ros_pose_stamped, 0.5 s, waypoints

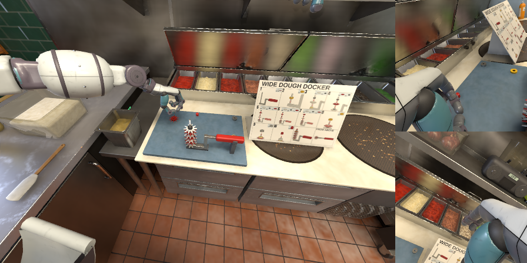R 682 -125 1461, 0 0 -100, 100 0 0, 119, tips 21 -14 152, 30 130 154, 6 130 155. L 676 266 1028, -13 -26 -95, -85 53 -3, 0, tips 24 -46 134, 28 -67 136, 9 -54 93. Base. Head 14 48. Camera 156 20 1500, 65 17 -74, 25 -97 0
right_pose: {position: {x: 0.6816, y: -0.1250, z: 1.4614}, orientation: {x: -0.707, y: -0.707, z: 0.001, w: 0.002}}
right_gripper: {position: 0.1190}
right_thumb: {thumb_x: 0.0213, thumb_y: -0.0136, thumb_z: 0.1519}
right_index: {index_x: 0.0300, index_y: 0.1296, index_z: 0.1536}
right_middle: {middle_x: 0.0057, middle_y: 0.1302, middle_z: 0.1545}
left_pose: {position: {x: 0.6760, y: 0.2660, z: 1.0283}, orientation: {x: 0.478, y: -0.865, z: 0.084, w: 0.124}}
left_gripper: {position: 0.0000}
left_thumb: {thumb_x: 0.0239, thumb_y: -0.0456, thumb_z: 0.1335}
left_index: {index_x: 0.0275, index_y: -0.0675, index_z: 0.1358}
left_middle: {middle_x: 0.0088, middle_y: -0.0542, middle_z: 0.0927}
base: {forward: 0.0000, left: 0.0000, turn_left: 0.000}
head: {pan: 0.253, tilt: 0.833}

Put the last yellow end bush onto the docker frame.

right_pose: {position: {x: 0.6821, y: -0.1249, z: 1.4609}, orientation: {x: -0.707, y: -0.707, z: 0.001, w: 0.002}}
left_pose: {position: {x: 0.7055, y: 0.2932, z: 1.0061}, orientation: {x: 0.480, y: -0.865, z: 0.085, w: 0.122}}
left_gripper: {position: 0.0202}
left_thumb: {thumb_x: 0.0241, thumb_y: -0.0293, thumb_z: 0.1336}
left_index: {index_x: 0.0255, index_y: -0.0873, index_z: 0.1347}
left_middle: {middle_x: 0.0088, middle_y: -0.0543, middle_z: 0.0928}
base: {forward: 0.0000, left: -0.0001, turn_left: 0.000}
head: {pan: 0.252, tilt: 0.830}
